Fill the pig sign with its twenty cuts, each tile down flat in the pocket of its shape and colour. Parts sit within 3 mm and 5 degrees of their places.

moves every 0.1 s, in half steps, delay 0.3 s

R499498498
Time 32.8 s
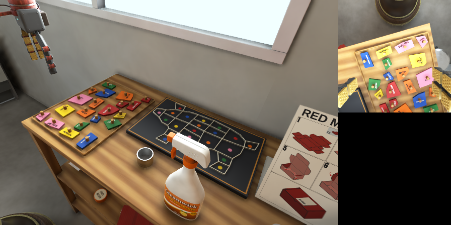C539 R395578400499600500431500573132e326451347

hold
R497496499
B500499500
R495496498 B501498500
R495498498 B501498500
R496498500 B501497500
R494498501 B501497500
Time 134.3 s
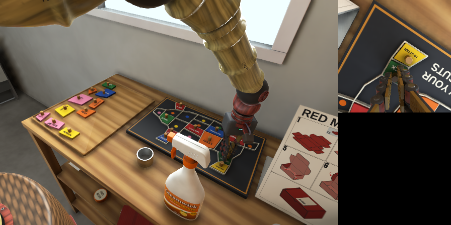C539 R557637360500600500400500497010e488500318

hold
hold
hold
hold
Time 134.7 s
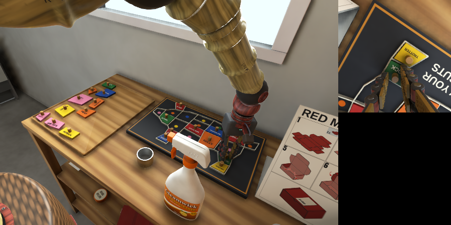C539 R557638360499600500400499496028e488500318

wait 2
R497494499
R497492499
R497484499
R497478499
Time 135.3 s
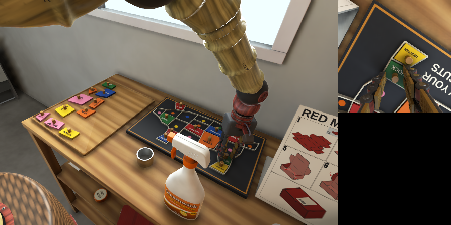C539 R557638360500600500400500496034e488500318

R493468503
R480464509
R457468522
R433480536500496500500
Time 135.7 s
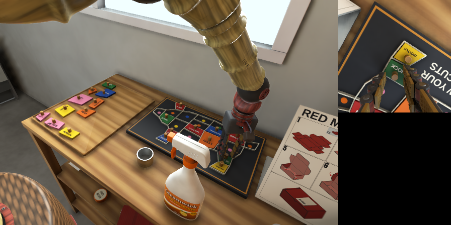C539 R556635360500600500400500496034e487498318

R409490552500492500500
R392494562500490500500
R381496567500490500500
R379496568500490500500
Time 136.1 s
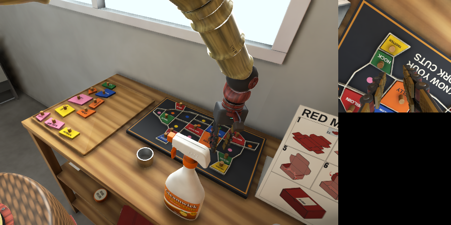C539 R547630365500600500400500495034e482492319

R381496567501490502500
R380498565501488502500
R382496564501488502500
R383496566501488502500
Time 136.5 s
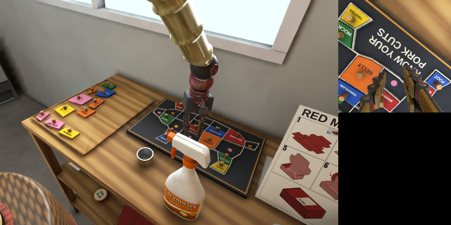C539 R522630379501600500401501488034e469487326

R382496564501490502500
R382498564501490502500
R380498565501490502500
R381496567501488502500
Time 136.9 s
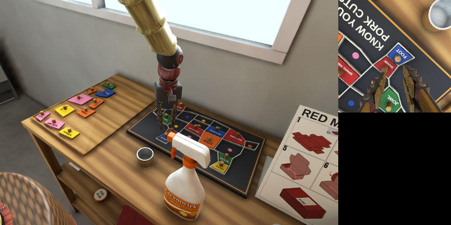C539 R498630393501600499402501479034e456484334

R383496566502488504500
R383496566502488504500
R382498564501490502500
R381496567503490501500
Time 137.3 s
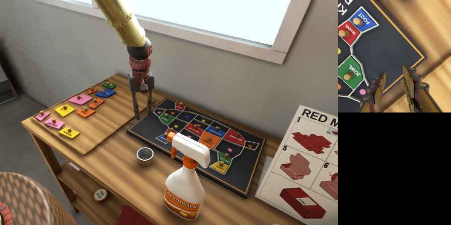C539 R473630407501600499404501472034e443483341

R381498567503488501500
R382500564501488502500
R383504566501490502500
R387508565501490502500
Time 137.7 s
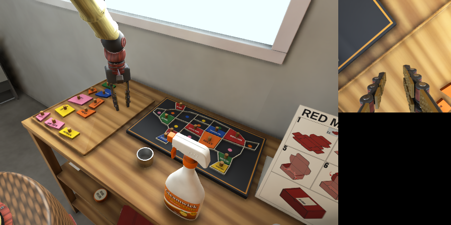C539 R448630421501600500407501465034e431485348

R399514557502490504500
R416514546502492504500
R444510531
R467506515
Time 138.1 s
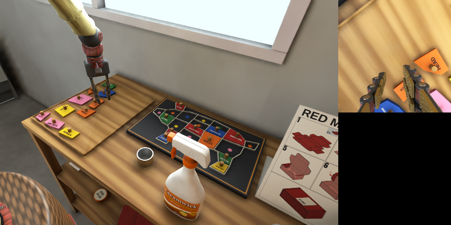C539 R424632435501600499410501457034e418490356

R487500506
hold
hold
hold
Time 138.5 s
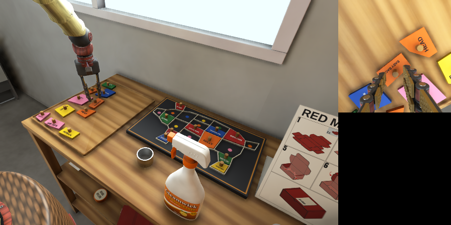C539 R413635441500600499411500455034e411496361

hold
hold
R502496495
hold
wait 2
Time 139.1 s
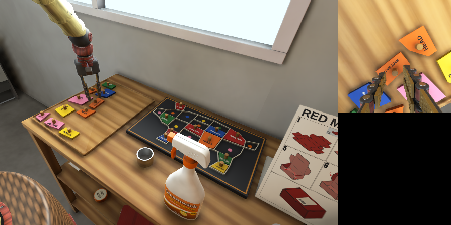C539 R413634441500600500411500455034e411496361

R500516496500500500466
R500534496
R500530496
hold
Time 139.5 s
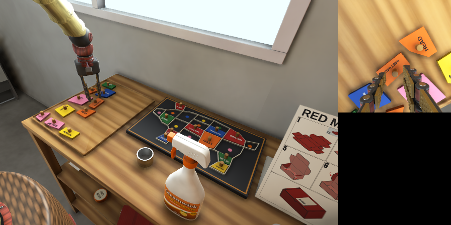C539 R413635441500600500411500455034e411496361

hold
hold
R500496496
hold
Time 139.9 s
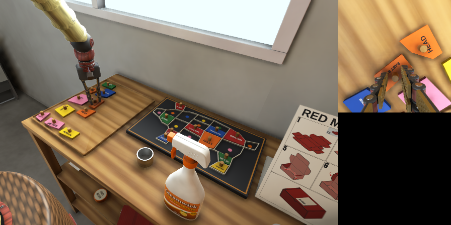C539 R413640441500600500411499455022e412499363

hold
R499484498
R501470497
R511452495
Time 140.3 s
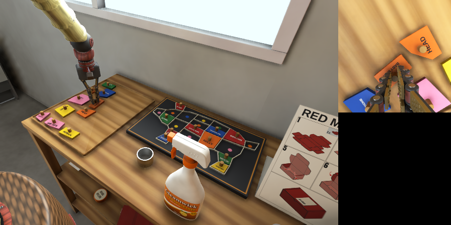C539 R413640441500600500411500455011e412499363

R524444489500504500500
R550444483500514500500
R575454476500524500500
R599474471500534500500
